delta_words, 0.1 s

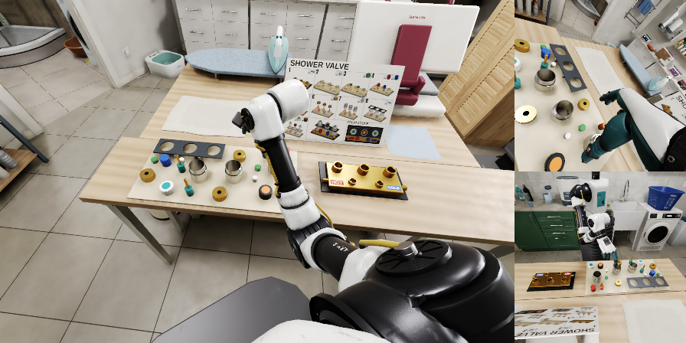R 3 454 482, 0 100 0, -47 0 88, 96, tips 15 -12 123, 24 105 124, 6 106 125, -10 40 66, -21 39 59. Base. Camera 630, 2 78 63, 100 -2 0

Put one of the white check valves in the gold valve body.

R down 3 near 1t500503501i500496500m500497500r500500499l499500501 B500500500
